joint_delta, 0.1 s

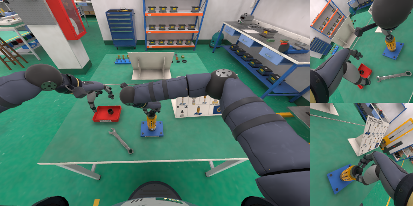R joints 90 0 -103 90 68 -107 142, 497 20 200, 0 0 -100, 59 -80 1, 30, tips 15 24 124, 24 69 126, 6 69 125, -10 40 66, -21 40 59. L joints 87 74 -79 127 78 -63 26, 466 239 309, 0 0 -100, -87 49 0, 80, tips 15 1 125, 24 -94 126, 6 -94 125, -10 -41 67, -21 -39 60. Torso joints 770. Base. Head 0 48. Camera 129 0 680, 67 0 -74, 0 -100 0

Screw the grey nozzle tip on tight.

R522557478602423596360501t500500500i500500500m500500500r500500500l500499501 L501498500501499498503500t500500500i500500500m500500500l500500500 B500500500
